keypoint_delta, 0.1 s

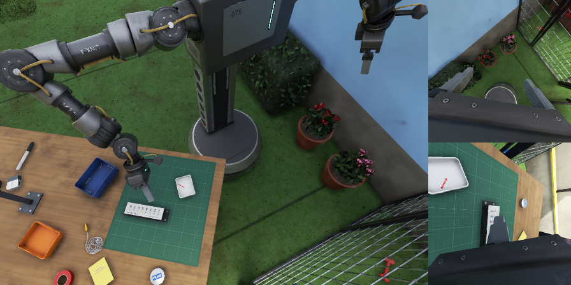R -247 775 178, 26 73 -64, 17 -68 -71, 0. L 474 499 559, 41 91 7, -37 24 -90, 110. Base. Camera 883, -2 89 45, 100 3 0

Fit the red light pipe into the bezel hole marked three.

R505497500501503506510504509 L500500500
